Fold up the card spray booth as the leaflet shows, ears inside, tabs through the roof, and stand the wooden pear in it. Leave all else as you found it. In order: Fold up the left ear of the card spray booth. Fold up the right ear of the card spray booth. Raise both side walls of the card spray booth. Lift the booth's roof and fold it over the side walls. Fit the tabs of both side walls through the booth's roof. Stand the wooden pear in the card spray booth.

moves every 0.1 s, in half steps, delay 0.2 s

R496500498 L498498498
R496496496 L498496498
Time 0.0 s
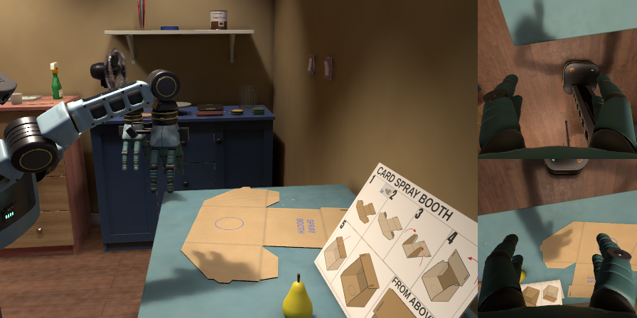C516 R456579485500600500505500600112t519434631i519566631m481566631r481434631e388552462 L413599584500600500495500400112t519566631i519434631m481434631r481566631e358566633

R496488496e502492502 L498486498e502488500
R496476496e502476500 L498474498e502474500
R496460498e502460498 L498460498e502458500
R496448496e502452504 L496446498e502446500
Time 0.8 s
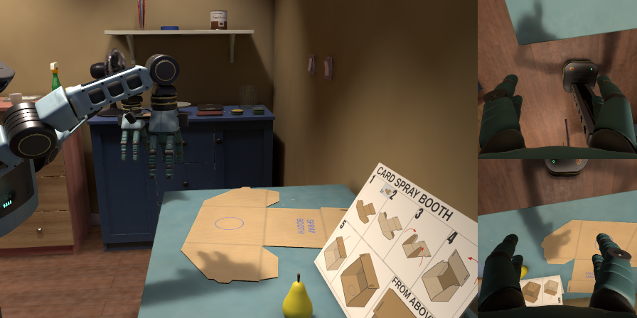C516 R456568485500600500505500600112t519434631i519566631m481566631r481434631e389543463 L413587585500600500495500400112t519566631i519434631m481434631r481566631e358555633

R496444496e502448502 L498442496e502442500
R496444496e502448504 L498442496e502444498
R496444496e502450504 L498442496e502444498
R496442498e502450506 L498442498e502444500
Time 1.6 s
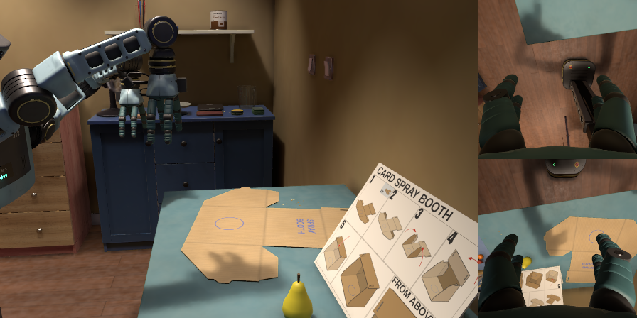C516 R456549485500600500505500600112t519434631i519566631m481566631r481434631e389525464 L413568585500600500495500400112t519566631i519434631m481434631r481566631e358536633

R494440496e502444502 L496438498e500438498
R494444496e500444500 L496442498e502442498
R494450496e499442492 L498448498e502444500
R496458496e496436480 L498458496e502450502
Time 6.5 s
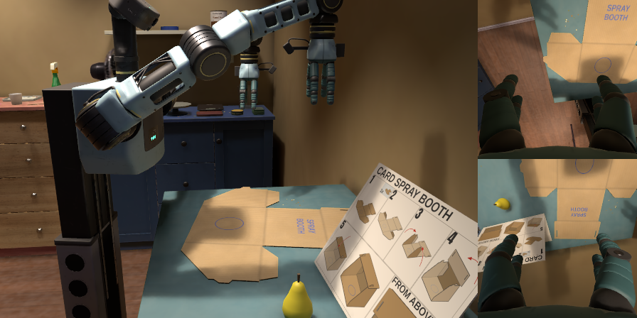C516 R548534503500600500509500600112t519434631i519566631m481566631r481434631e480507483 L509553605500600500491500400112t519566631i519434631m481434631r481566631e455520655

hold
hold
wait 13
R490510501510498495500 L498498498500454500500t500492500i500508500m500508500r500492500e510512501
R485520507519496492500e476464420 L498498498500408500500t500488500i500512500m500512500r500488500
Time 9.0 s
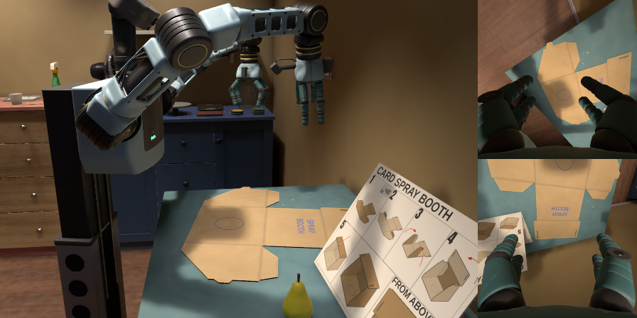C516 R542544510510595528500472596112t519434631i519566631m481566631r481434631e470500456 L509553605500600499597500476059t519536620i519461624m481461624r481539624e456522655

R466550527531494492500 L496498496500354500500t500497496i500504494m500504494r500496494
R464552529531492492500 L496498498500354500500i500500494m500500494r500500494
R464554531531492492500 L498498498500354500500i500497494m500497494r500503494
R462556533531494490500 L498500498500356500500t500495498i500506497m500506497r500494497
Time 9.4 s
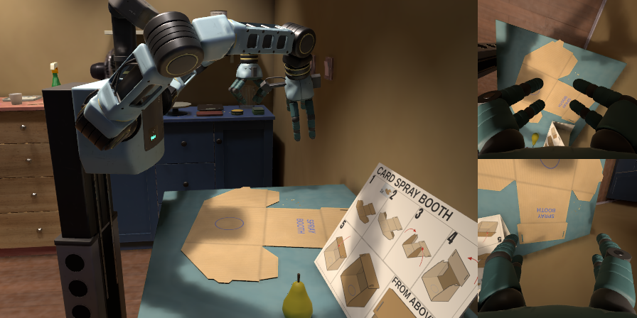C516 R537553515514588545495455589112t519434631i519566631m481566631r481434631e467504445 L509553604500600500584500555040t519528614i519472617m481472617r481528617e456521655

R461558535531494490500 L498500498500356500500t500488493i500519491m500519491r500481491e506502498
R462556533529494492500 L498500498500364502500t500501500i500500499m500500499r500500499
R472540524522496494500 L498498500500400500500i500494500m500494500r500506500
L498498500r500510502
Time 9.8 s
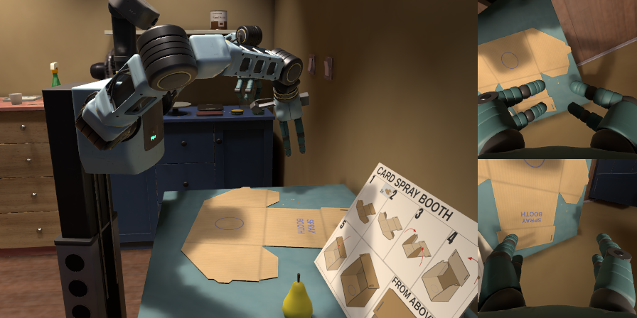C516 R532562521517578560489441580112t519434631i519566631m481566631r481434631e466510437 L509553604500600500518500598024t519521610i519481611m481481611r481519611e456521655

L496498500500478500500
hold
hold
hold
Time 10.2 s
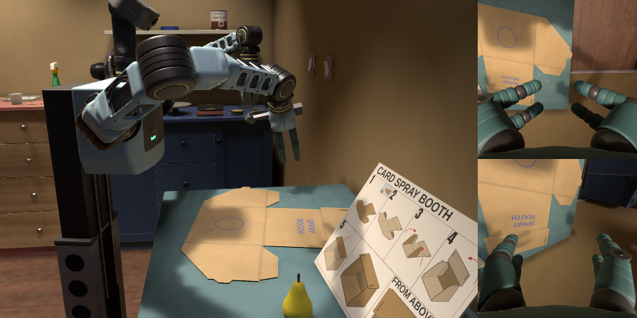C516 R530565523518575564487437577112t519434631i519566631m481566631r481434631e466512435 L509553604500600500493500600041t519528613i519472613m481472613r481528613e456522655

hold
hold
R496498496 L496498496
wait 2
R496500498
hold
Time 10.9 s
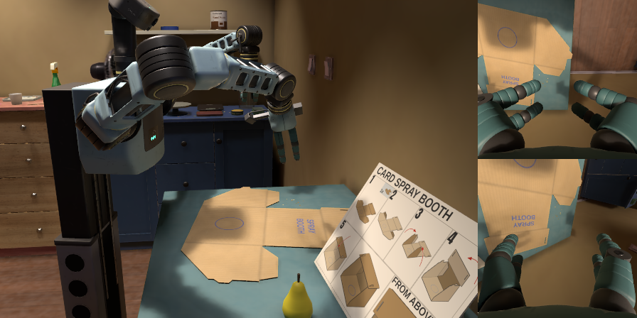C516 R530565523518575564487437577112t519434631i519566631m481566631r481434631e466512435 L508553604500600500493500600041t519528613i519471613m481471613r481528613e456521655

hold
R487520513510498495500 L511544493493492489500
R474542526517498493500 L525586490484484479500
R465560537525498490500 L535618485474478476500
R459566541529498488500 L537622485466476477500
R457566541531498488500 L533618483460478479500
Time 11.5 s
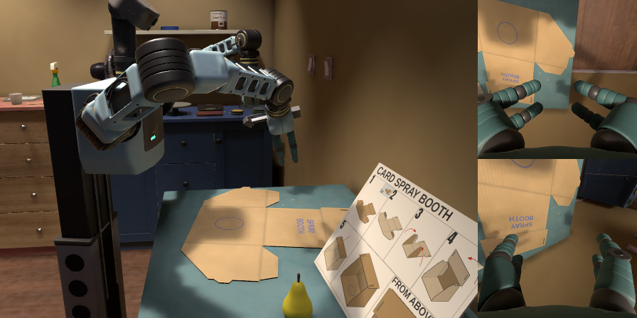C516 R528569526519571568485433573112t519434631i519566631m481566631r481434631e466515433 L511561603506600495488505599041t519528613i519471613m481471613r481528613e455528658

R455568540531498486500 L531610486456480481500
R453568540529500486500 L527600486453484486500
R453570540529502486500 L527594488451486488500
R451570542527502484500 L525586490451488488500
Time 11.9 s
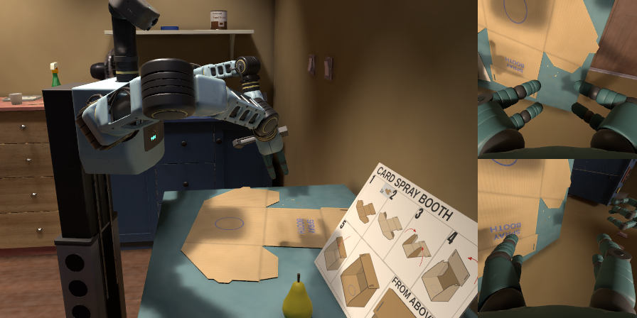C516 R522580533523557579479423561112t519434631i519566631m481566631r481434631e468525429 L518580600518595475478529593041t519528613i519471613m481471613r481528613e448542662

R451570542527504482500 L525582490451488490500
R451568542525508482500 L523576490451488490500e470520504
R451564540521512480500 L521572490451488490500e480508504
R453558540517516481500 L519568492451486490500e486500503
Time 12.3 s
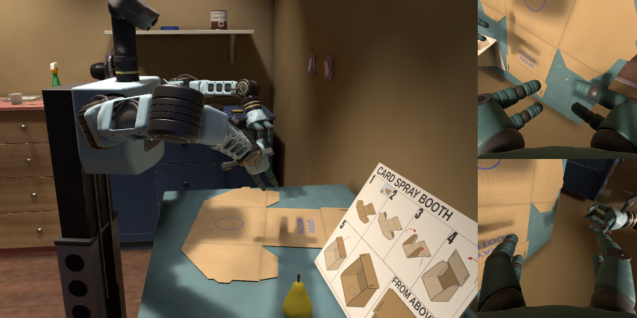C516 R514591540529541586472417549112t519434631i519566631m481566631r481434631e472536430 L522594598525584451475554580041t519528613i519471613m481471613r481528613e442549663

R457552535510522479500e544538553 L517564493453484488500e496498502
R462542533501524484500e542532555 L518560495455480487500
R466532527493526487500e538530555 L515556493459474485500
R472524522485526493500e534518553 L512548495469466484500e500502502
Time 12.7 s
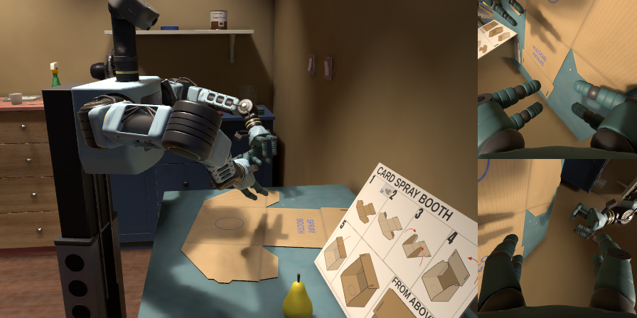C516 R508600547541530586467416544112t519434631i519566631m481566631r481434631e479542438 L526605595533566432473575560041t519528613i519471613m481471613r481528613e440549663

R475518518482526497500e533504560 L508540495479458486500e494500502
R479512518478524502500e533488566 L502528498491452487500e488498503
R481508518476522504500 L498520496499450490500
R485506515476518506500 L496512496506454494500
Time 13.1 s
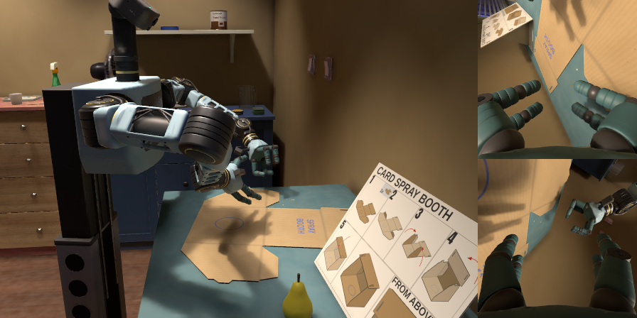C516 R504605551554534577472421555112t519434631i519566631m481566631r481434631e485544447 L529612594550550429471587540041t519528613i519471613m481471613r481528613e440549663

R487506513479514508500 L496506496508460497500
R489506511481512508500 L498502494508464501500
R487506513481512510500 L498502494510462505500
R487508515479512512500 L496502494513460511500
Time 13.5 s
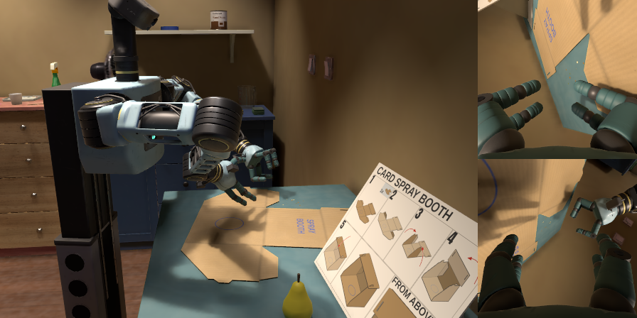C516 R502606554560545566480428567112t519434631i519566631m481566631r481434631e488540457 L529614594568549446464587533041t519528613i519471613m481471613r481528613e439548663

R485508519475512514500 L496504496516460519500
R485510519475512516500e507468566 L496508496518462527500
R483512519473510518500 L496510496517466533500
R485512519475510518500 L498510496515472539500
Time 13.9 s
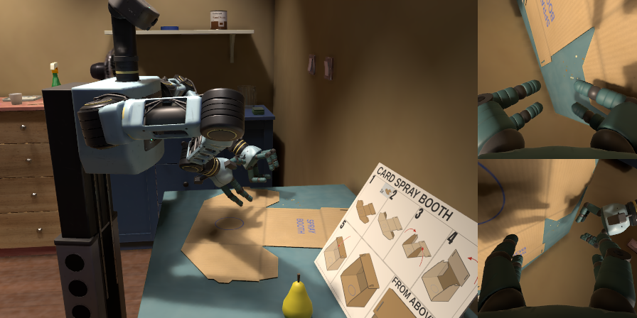C516 R500608556561557555490436577112t519434631i519566631m481566631r481434631e490536466 L529615594575557465452582530041t519528613i519471613m481471613r481528613e443548663

R486512521475508520500 L500510496511478543500
R484514521475508520500 L502510496510482545500e553514484
R484516521476506522500 L502510496508484548500e555514484
R484516521476506522500 L502512496506488550500e557516480
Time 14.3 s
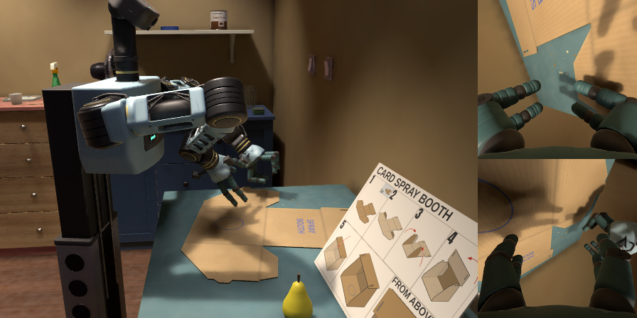C516 R498610560557570543500448585112t519434631i519566631m481566631r481434631e490532476 L529618594565574482431567527041t519528613i519471613m481471613r481528613e452550661

R484518521478504522500 L502510496504490550500
R484518521478504522500 L504512494504492550500
R484520521478502522500 L504512494502494550500
R484520521478502524500 L504512496502494550500
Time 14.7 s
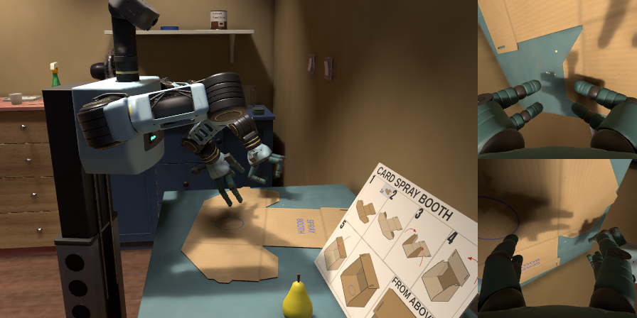C516 R496614563548582531509460591112t519434631i519566631m481566631r481434631e490531484 L530620594543590489413544523041t519528613i519471613m481471613r481528613e461552658

R486520521480500524500 L504510496502494550500
R486522523480500526500 L504512496502496550500
R486522523482498525500 L506512496502496550500
R486524521482498525500 L506514496502496550500
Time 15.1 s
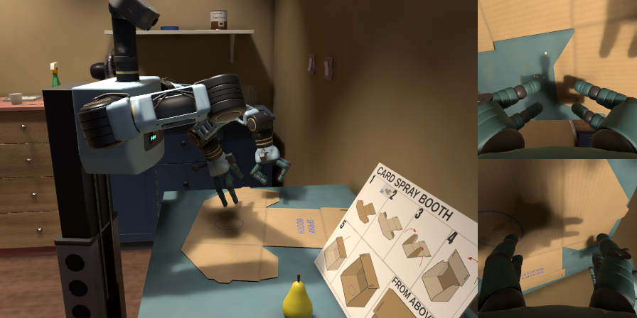C516 R493618567537591519514474595112t519434631i519566631m481566631r481434631e489534491 L530623594516598491404517521041t519528613i519471613m481471613r481528613e470554652

R486524521482496525500 L506514496504496550500
R486524521484494527500 L506514496506496550500
R484526521486494527500 L504514496508496550500
R485526519486494527500 L504516496512496547500e564508425
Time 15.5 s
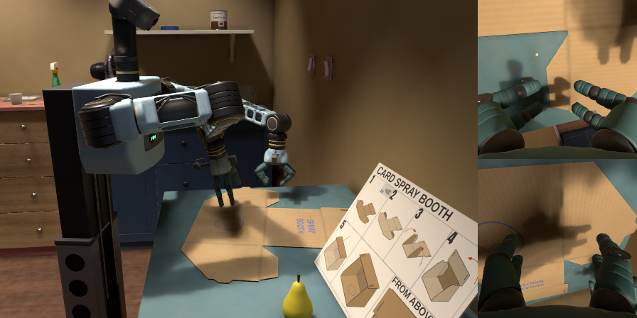C516 R491622571523597509516487598112t519434631i519566631m481566631r481434631e488539497 L531625594487599493402489519041t519528613i519471613m481471613r481528613e480557644

R485526519488492527500e492560527 L502516494520496545500e566504415
R487526517490492527500 L502514496525496538500
R491518511494494521500 L502508496522496524500
R494510504497496510500
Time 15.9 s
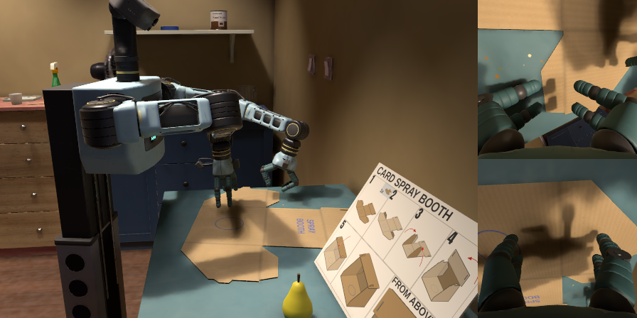C516 R489626574507600502513497599112t519434631i519566631m481566631r481434631e487548501 L531628594461592499409461514041t519528613i519471613m481471613r481528613e490558631

hold
L496498500502500500500
hold
L498498498
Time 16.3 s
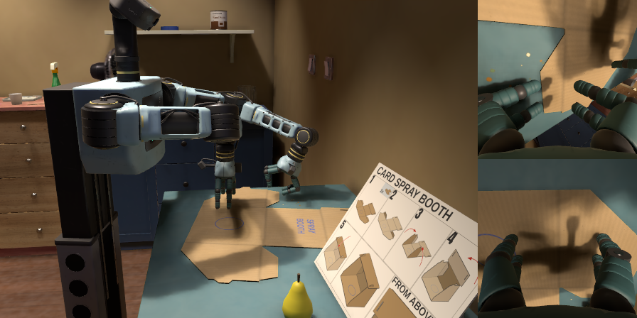C516 R488628575500600500511500599112t519434631i519566631m481566631r481434631e487550503 L531629593453588505412453510041t519528613i519471613m481471613r481528613e493559627

hold
hold
R500498498
hold
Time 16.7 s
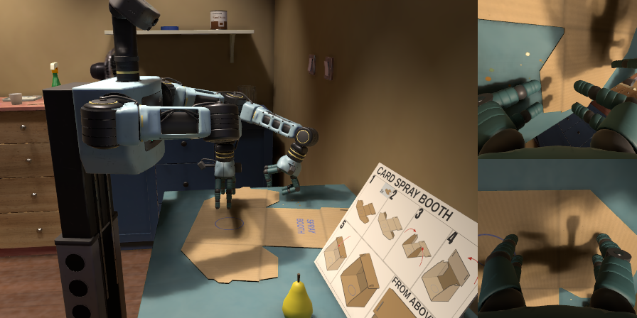C516 R488628575500600500511500599112t519434631i519566631m481566631r481434631e487550502 L531629593454588505412453510041t519528613i519471613m481471613r481528613e493559627

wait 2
R498512498e498520502 L498504498
R498526498e496538500 L496510498
R498532498 L496516498
R498530498 L496516500
R498524498 L496518500
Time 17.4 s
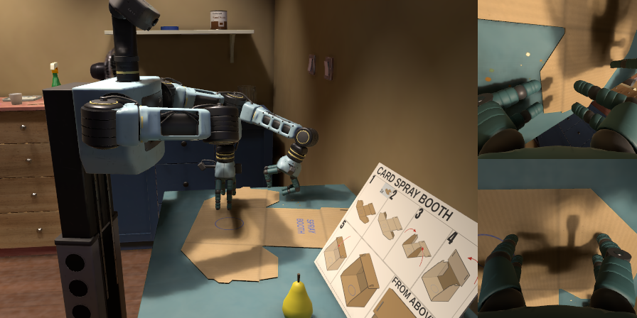C516 R488631575500600500511500599112t519434631i519566631m481566631r481434631e486554502 L531630593454588505412453510041t519528613i519471613m481471613r481528613e493559627

R498518498e496522500 L496516498
R498514496
hold
hold
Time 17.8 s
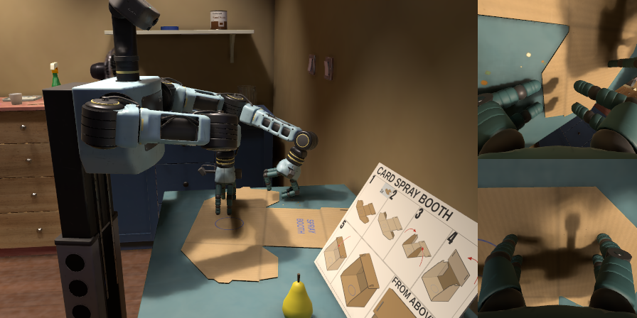C516 R488634575500600500511500599112t519434631i519566631m481566631r481434631e486557502 L531633594453588505412453510041t519528613i519471613m481471613r481528613e493561626

L498500500
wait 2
R498516498 L498506498
R498520498i500499501 L496512498500498500500
R498522498m500499501 L490512501
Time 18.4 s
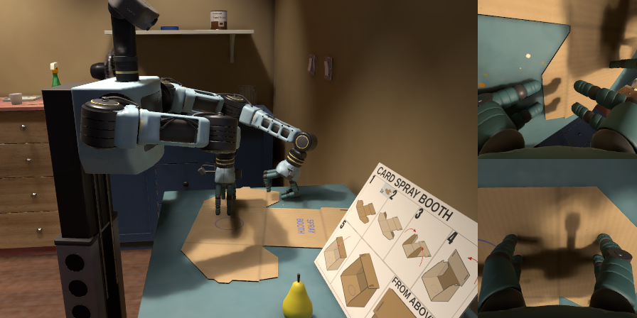C516 R488634575500600500511500599112t519434631i519567631m481567631r481434631e486557502 L531633594454588505412453510041t519528613i519471613m481471613r481528613e493561626

R498524498t500501501 L486508501
Ri500498501r500501501 L482502503
Rt500502501 L482502501
Rr500502501 L482500503500500502500
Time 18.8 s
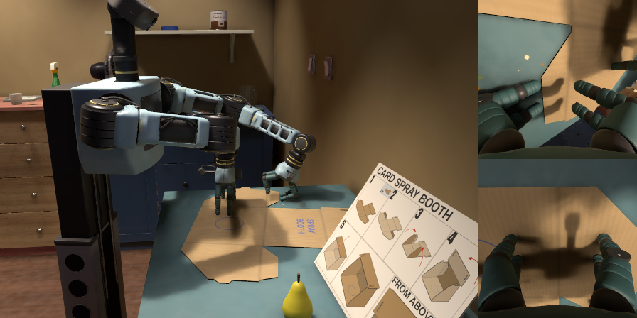C516 R488634575500600500511500599112t518433631i519567631m481567631r481433631e486557502 L529635594454589505412454509041t519528613i519472613m481472613r481528613e492561627

Rm500498500 L482498503
L480496504
L480494504
Rt500503501 L480490502m500502499
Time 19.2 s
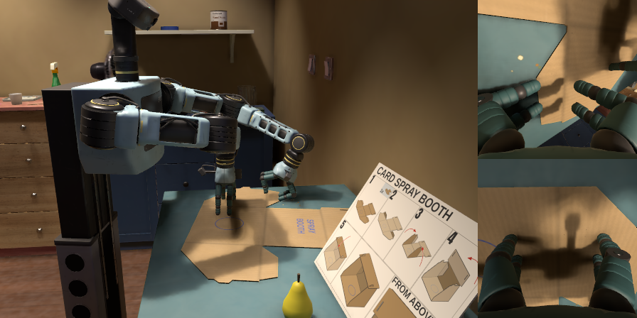C516 R488634576500600500511500599112t519433631i519567631m481567631r481433631e486557502 L528634594454589505412454509042t519528613i519470613m481470614r481528613e491561629

Ri500498500m500498501r500503501 L480486502i500503498m500503498
L476482502i500504497m500504497
R500524496 L474478502i500505496m500505496
Ri500497501 L468478502
